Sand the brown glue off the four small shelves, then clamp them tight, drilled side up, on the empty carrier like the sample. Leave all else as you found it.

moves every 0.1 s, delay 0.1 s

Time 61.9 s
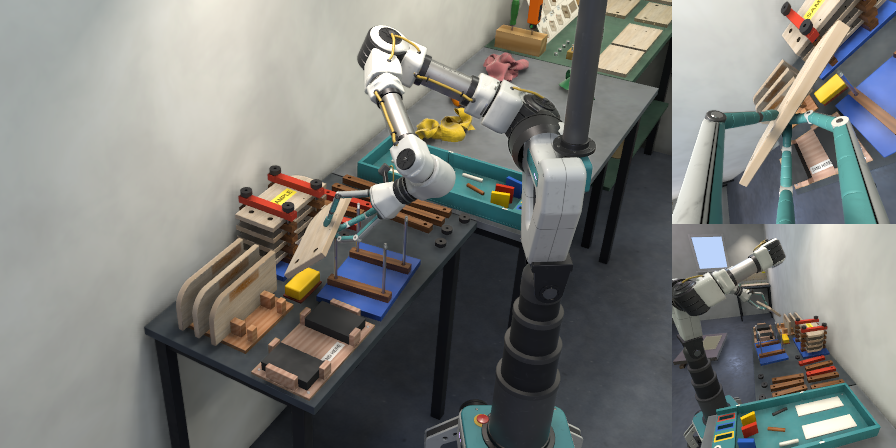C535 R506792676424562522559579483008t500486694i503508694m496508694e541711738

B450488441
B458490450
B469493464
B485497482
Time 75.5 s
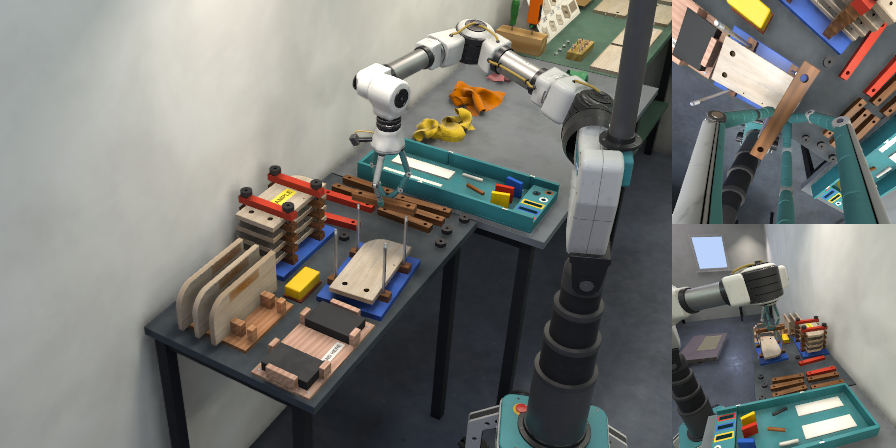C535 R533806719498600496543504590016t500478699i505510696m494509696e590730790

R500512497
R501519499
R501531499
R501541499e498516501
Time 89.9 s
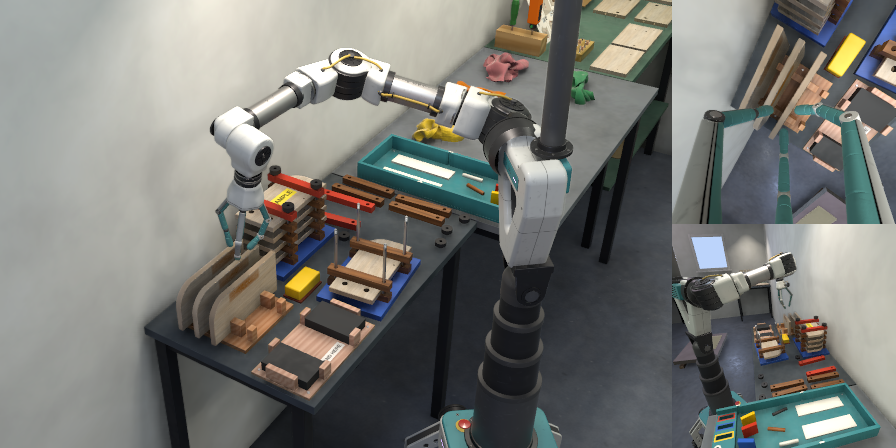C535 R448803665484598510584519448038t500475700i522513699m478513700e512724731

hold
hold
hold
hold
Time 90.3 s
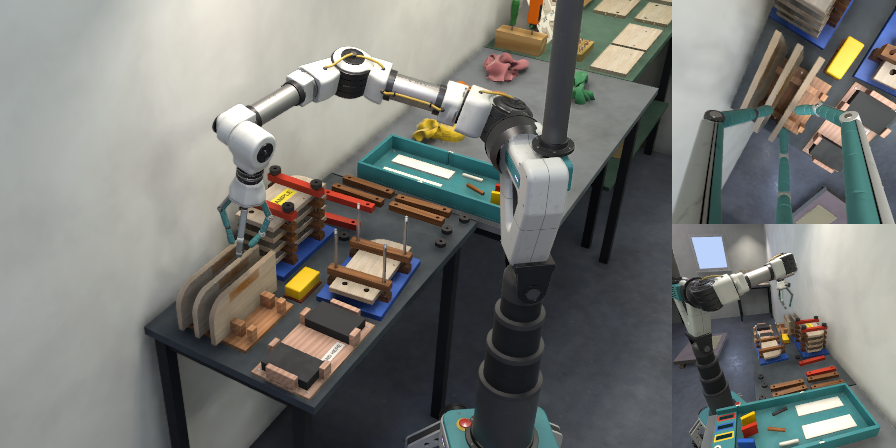C535 R448804666484598510584519448038t500475700i522513699m478513700e512724731

hold
hold
hold
R502509498
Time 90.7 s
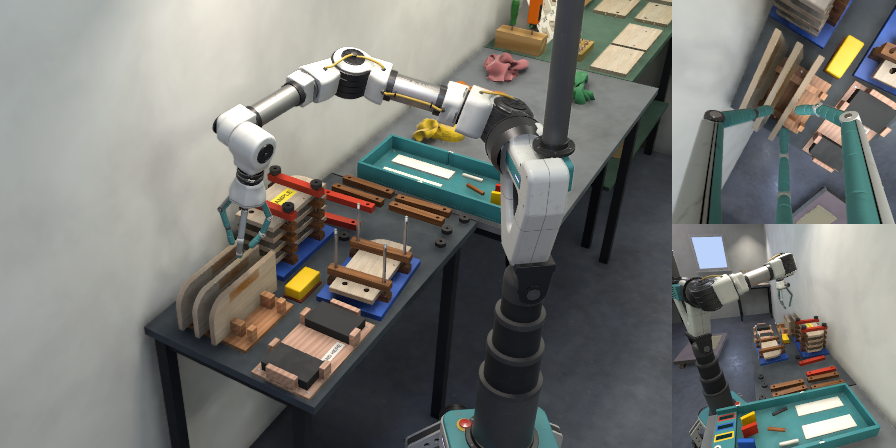C535 R448804665484598510584519448038t500475700i522513699m478513700e512724730

R502520497
R503531496
R503535496
R503535496
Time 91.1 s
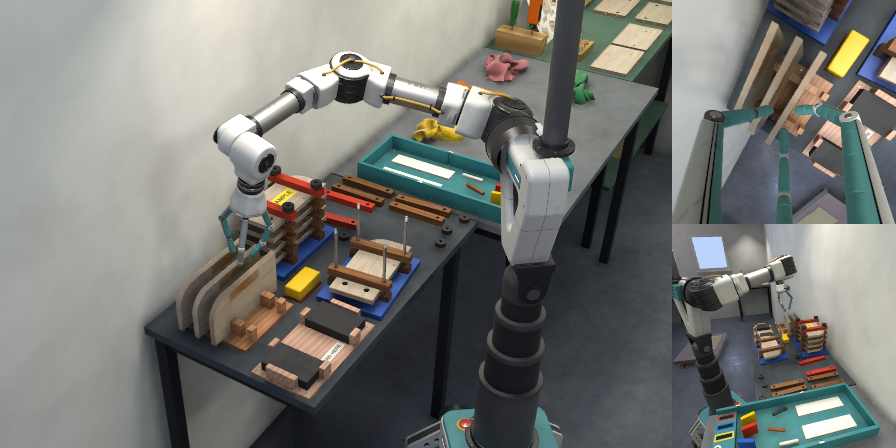C535 R448813665484598510584519448038t500475700i522513699m478513700e511728730

R503531496
R502521497
hold
hold
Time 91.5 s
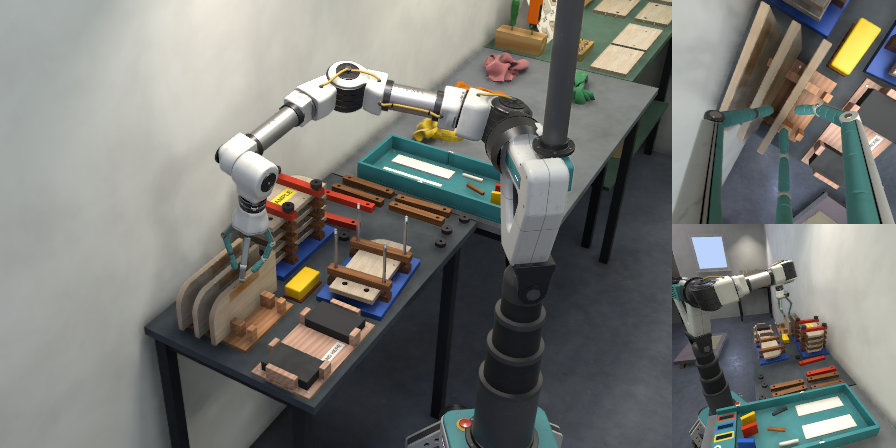C535 R449821664484598510584519448038t500475700i522513699m478513700e510733729

hold
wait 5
R501505498
R501513497
R502521496
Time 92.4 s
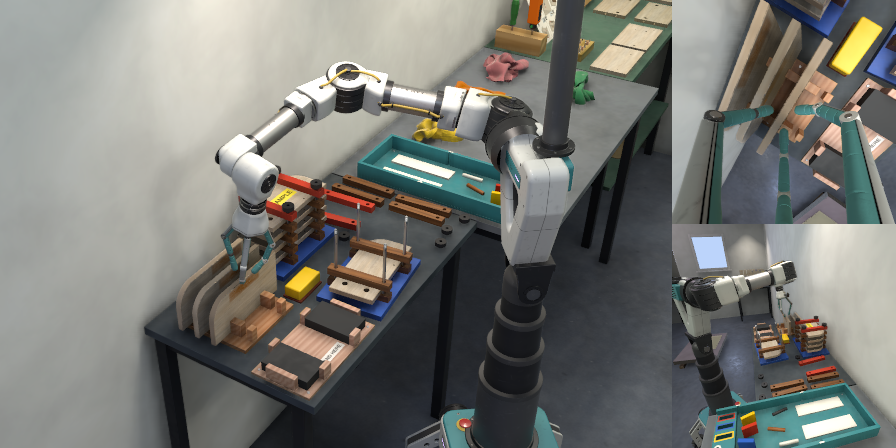C535 R449823664484598510584519448038t500475700i522513699m478513700e509734729

R501525497t500503500i498499500m503498500
R502522498t500509500i493496500m508496500
R501516499t500512500i490494500m511494500
R501509499t500506500i494497500m501499500
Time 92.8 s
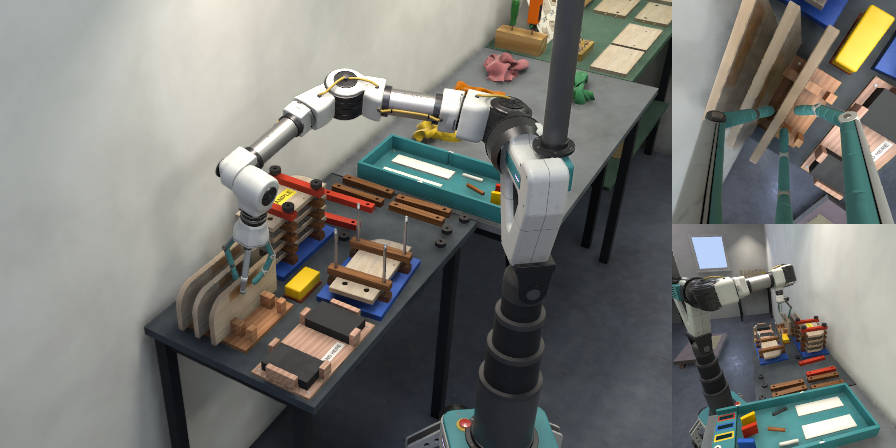C535 R449831663484598510584519448027t500481700i518510699m483510700e509738727

Rt500508496i489494495m511493495
Rt500523489i472483485m529482484
Rt500537481i458474473m545473472
Rt500539481i462474474m540473473
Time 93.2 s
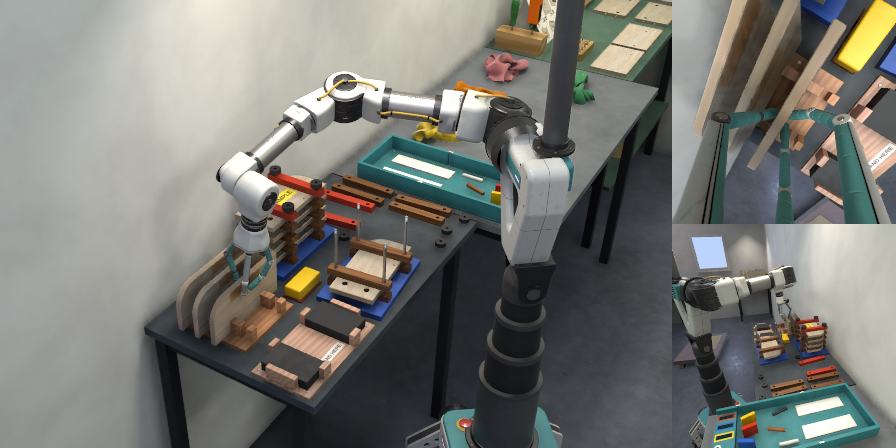C535 R449833663484598510584519448009t500485698i505507695m496507696e509738727

Rt500540481i462473474m539472473
R501496499
R501493500500500499500
R500486500498500497500
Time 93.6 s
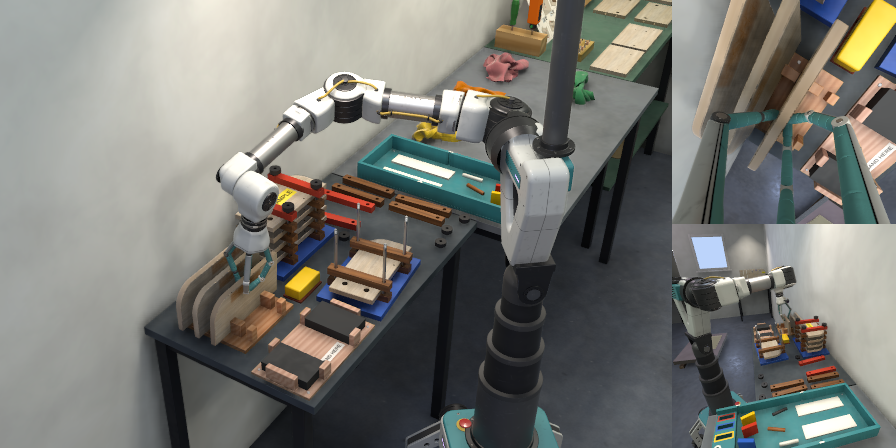C535 R449833663485598510584518448009t500486697i504508695m497508695e509738727

R500478499496500495500
R503471497494500492500
R509470495492500488500
R520473487490500484500t500538482
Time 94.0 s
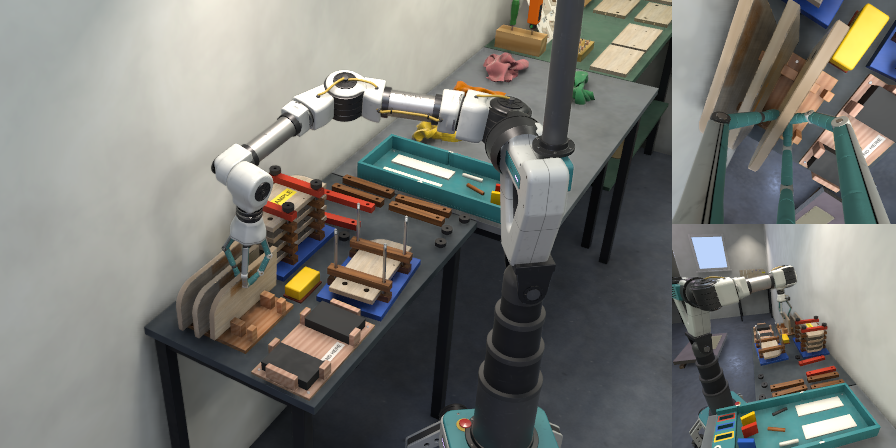C535 R450826662492600505585509447008t500487697i504508695m497508696e509738729

R532479479488499481500
R542485472487499479500
R547491469486500478500
R552495468485500477500
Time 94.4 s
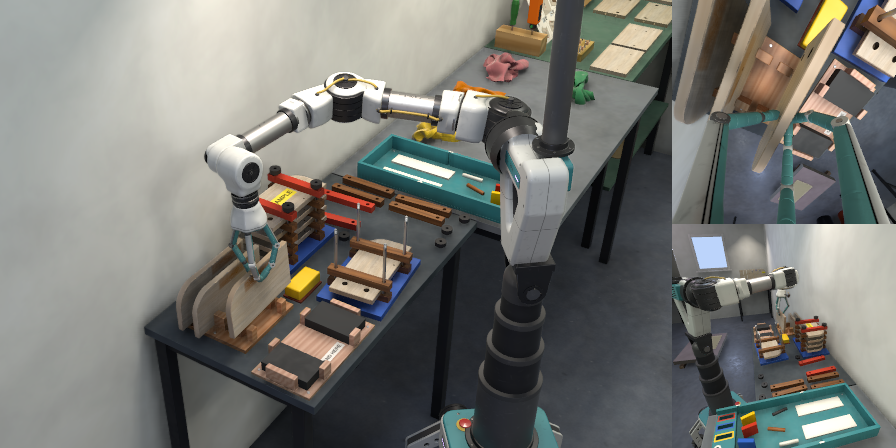C535 R462819655515598491584483449008t500487696i505508696m498509696e509742729

R554496467485500476500
R551501468484500475500
R545508471485500476500
R532517479487500478500
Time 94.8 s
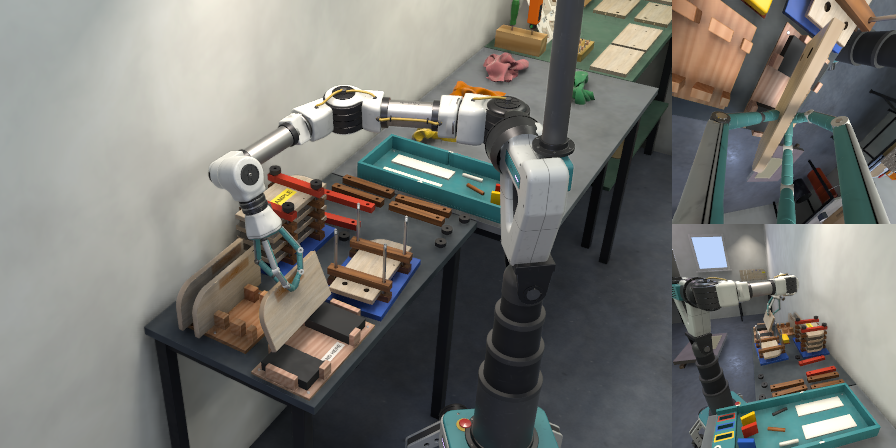C535 R482819643542587474574451454008t500487696i505508696m498509696e509753730

R521520487489500483500
R511516494493501489500
hold
hold
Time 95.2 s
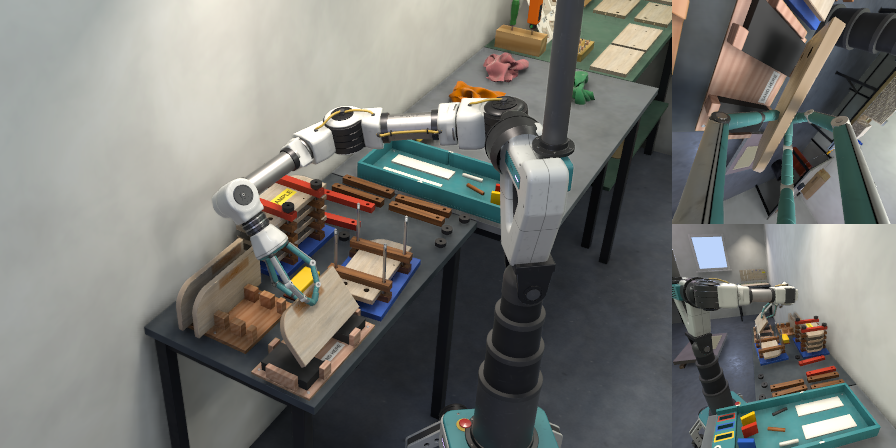C535 R489824638557574464563433461008t500487696i505508696m498509696e510763728

hold
hold
R501503499502501499500t500537483i462473474m536472473
R501508498503502497500t500536484i464474476m535472475
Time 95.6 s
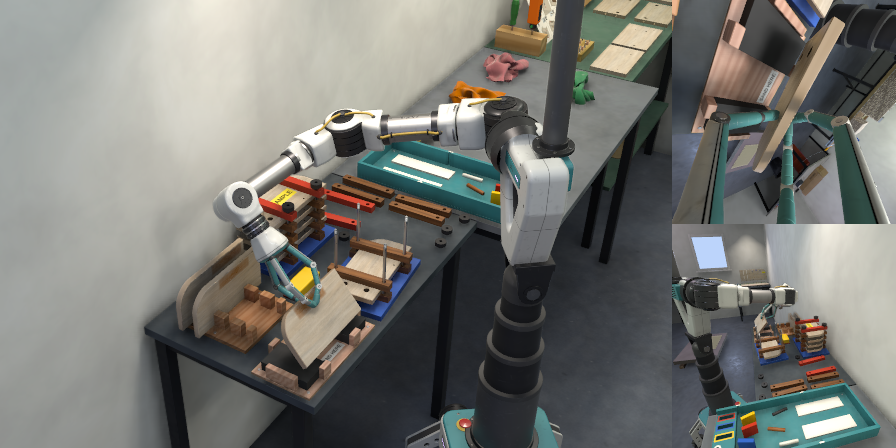C535 R490825638558573464562432461008t500487696i505508696m498509696e510763728

R501512497504502497500t500535485m534473476
R501514497504502497500t500532487i468476480m531475479
R501512498t500525491i476481487m523480486
R502511499t500517494i484487492m515486491
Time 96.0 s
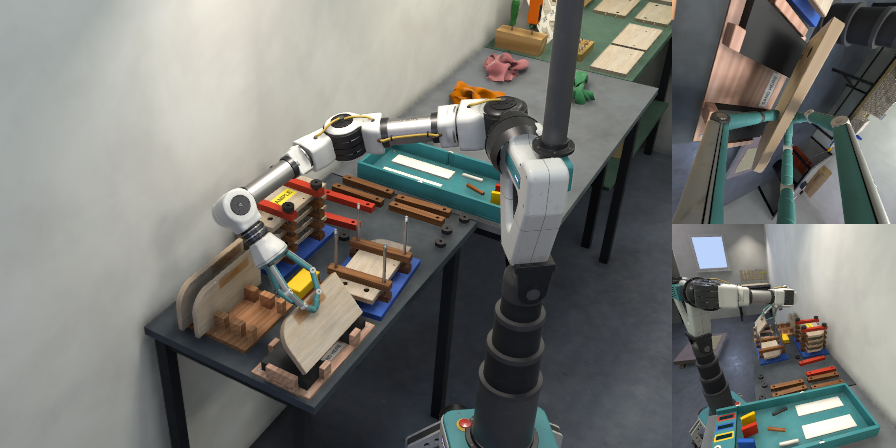C535 R489829637559573466559432457008t500486697i505508696m498508696e510765725

R500508501t500506498i494496498m505495498
R498506502t500501500i499500500m500501500
R498505502t500500499i500501500m500501500
R499506501t500502499i499500499
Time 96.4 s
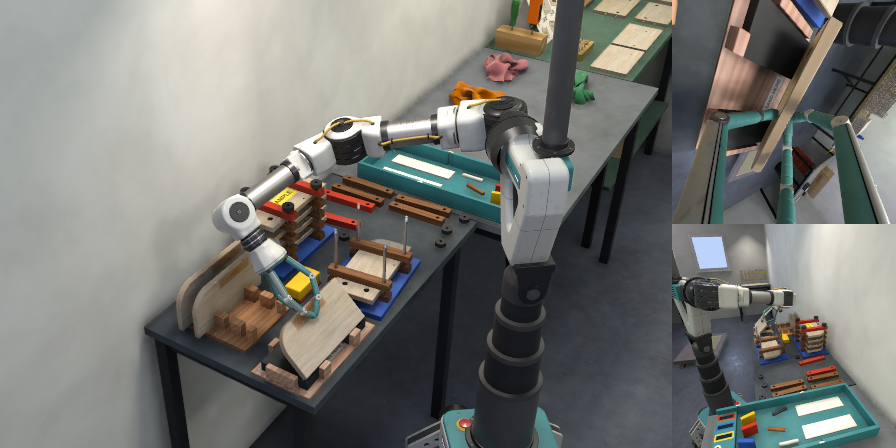C535 R489832638559573466559432456011t500484698i506508697m496509697e510767724

R500506500t500502499i500500499m501500499
R500506500t500500499i501501499m499501499
R501506499t500491500i511505501m487505501
R502506499t500494501i508502502m490502502
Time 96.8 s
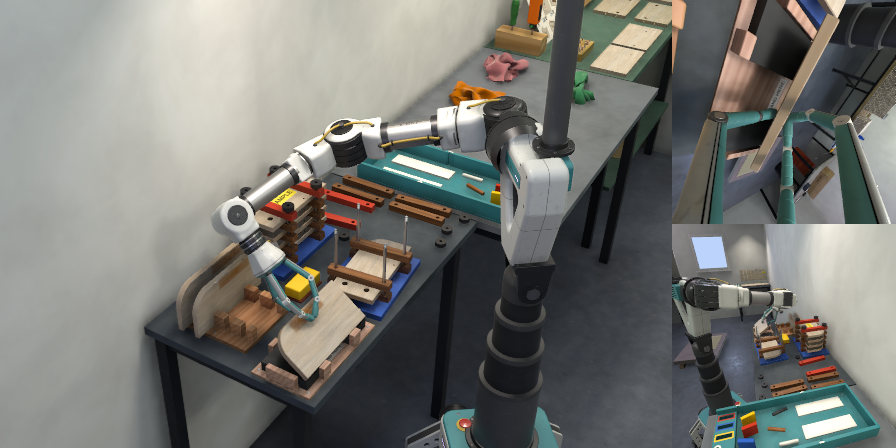C535 R488835638559573466559432456015t500482697i508509696m495510696e510768723

R502506498t500489502i512504503m486503503
R502506498t500492502i509502502m490502502
R502508498t500488501i511504501m488504501
R503509498t500493500i506502500m494502500
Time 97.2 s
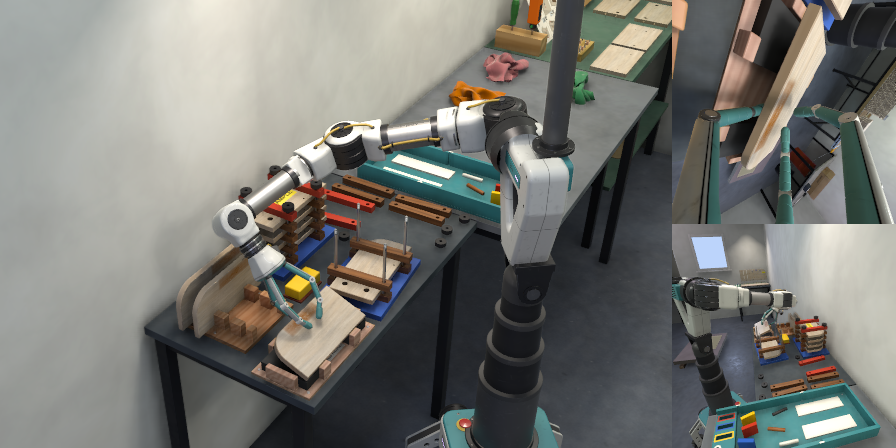C535 R489838638560573466559432456044t500465700i522514699m479514699e510769723

R503510498t500492499i507504500m493503500
R503510498t500494499i506503500m494503500
R503510497t500495499i506503500m494503500
R503510497t500499499
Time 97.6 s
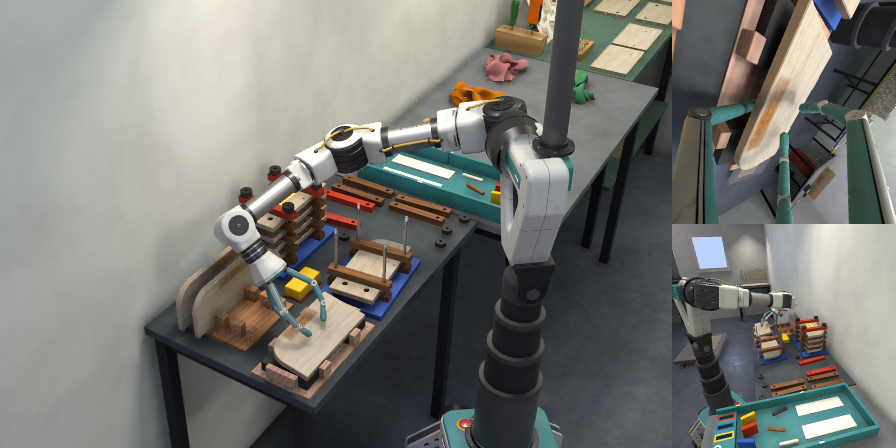C535 R489842637560573466558432456065t500453699i530518699m470518699e511772722

R503510498t500502500
R503510499t500505500
R500509500t500506500
R496507502t500507500
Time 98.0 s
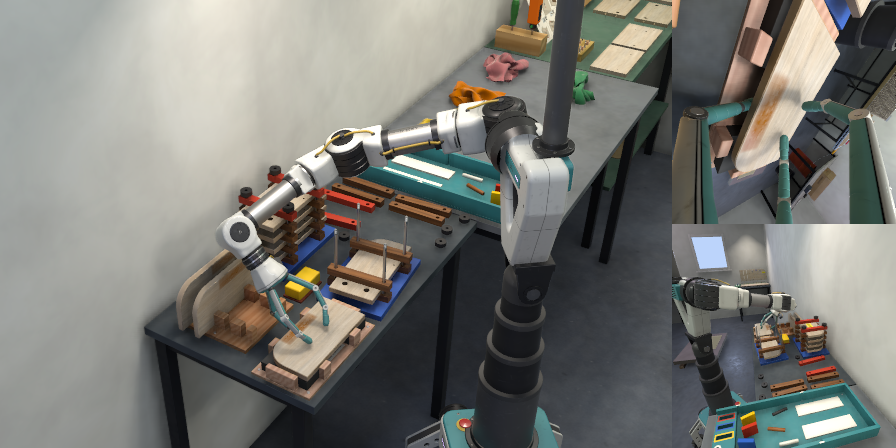C535 R490846637560573466558432456069t500452699i533519699m468519699e511773721

R488503507t500507500
R482500512
R479499514
R481498513t500502500m499499500
